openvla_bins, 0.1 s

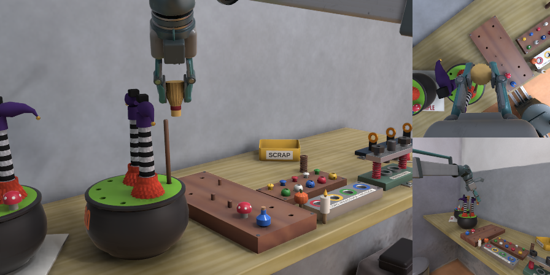R -54 -79 818, -2 72 69, 100 -4 8, 30. Camera 1152, -3 -97 -24

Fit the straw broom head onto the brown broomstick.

127 128 121 128 132 129 1
